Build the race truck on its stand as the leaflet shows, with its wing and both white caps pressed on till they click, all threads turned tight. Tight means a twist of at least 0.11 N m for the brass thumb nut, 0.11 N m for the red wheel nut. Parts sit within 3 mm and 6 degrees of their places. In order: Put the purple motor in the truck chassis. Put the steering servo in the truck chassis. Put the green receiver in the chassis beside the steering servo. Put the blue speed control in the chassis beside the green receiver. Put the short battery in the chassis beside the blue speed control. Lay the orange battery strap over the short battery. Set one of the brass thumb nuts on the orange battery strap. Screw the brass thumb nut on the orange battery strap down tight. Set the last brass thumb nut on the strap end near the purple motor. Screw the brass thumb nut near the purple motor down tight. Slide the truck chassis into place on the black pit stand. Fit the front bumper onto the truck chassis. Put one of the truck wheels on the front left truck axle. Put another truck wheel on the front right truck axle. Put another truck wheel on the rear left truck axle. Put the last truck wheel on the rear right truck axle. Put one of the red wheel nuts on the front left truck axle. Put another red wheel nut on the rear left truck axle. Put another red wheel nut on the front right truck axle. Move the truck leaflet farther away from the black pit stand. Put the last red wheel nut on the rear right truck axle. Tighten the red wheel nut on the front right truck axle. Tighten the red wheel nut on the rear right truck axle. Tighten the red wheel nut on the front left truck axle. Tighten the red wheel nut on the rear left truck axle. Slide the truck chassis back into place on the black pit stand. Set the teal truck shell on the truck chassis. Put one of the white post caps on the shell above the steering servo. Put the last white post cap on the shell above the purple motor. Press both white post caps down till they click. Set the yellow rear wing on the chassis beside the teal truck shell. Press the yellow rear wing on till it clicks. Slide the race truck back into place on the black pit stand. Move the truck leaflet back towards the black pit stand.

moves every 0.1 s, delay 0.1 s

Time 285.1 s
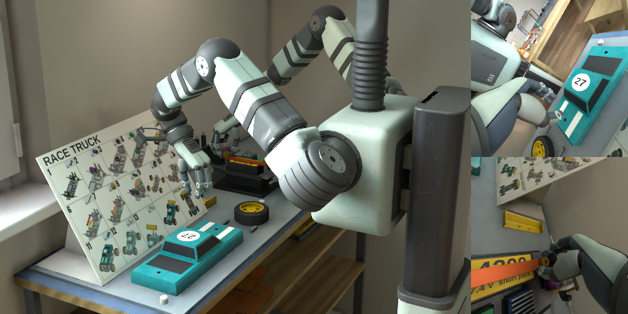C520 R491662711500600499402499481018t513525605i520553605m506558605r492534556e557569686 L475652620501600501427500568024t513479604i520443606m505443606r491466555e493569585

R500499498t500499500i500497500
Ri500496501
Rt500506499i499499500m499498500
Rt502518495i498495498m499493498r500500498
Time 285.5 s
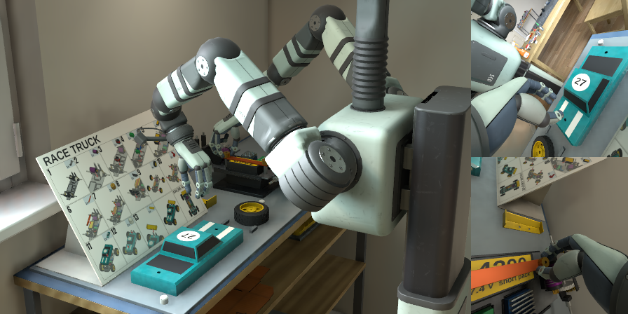C520 R491662711500600499402499481017t512524605i520551606m506557605r492534556e557568686 L475652620501600501427500568024t513479604i520443606m505443606r491466555e493569585

R501499499500502500500t503527489i498490495m499489495
R500499497500514501500t504528488i498488495m500490496r500500497
R498499496500524501500t505527488i498486494m500491497
R498498496501519500500r500500498
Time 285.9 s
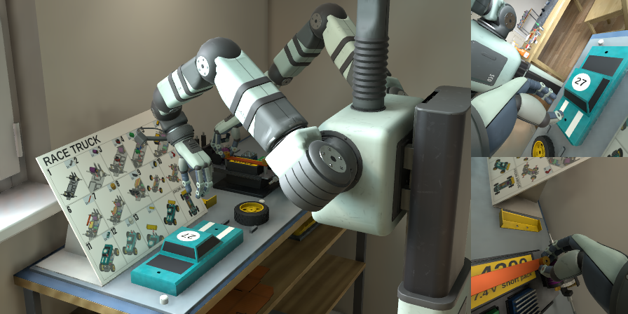C520 R491662711499600499400499498010t508528604i520550605m505552603r492534553e557566684 L476652620501600501427500568024t513479604i520443606m505443606r491466555e493569585

Rt509526488i497487495r500500498
Rt511527488m499490496r500500498
hold
R499498497499501501500t512528487i498487495r500500498
R499498497500506501500
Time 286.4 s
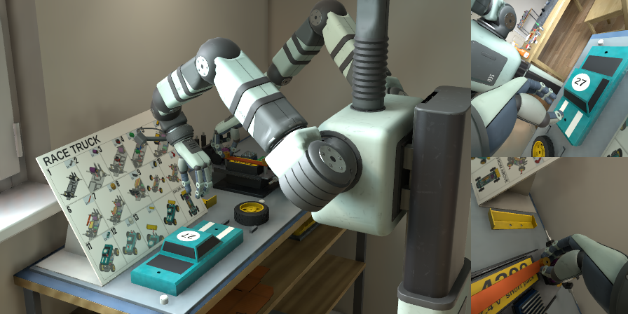C520 R491662711500600500400500504010t507528604i520549604m504552604r492534550e556565683 L475652620501600501427500568024t513479604i520443606m505443606r491466555e493569585

R498498495500511501500
R498498495500509500500t513528488i496487495r500501498
hold
Rt516528487
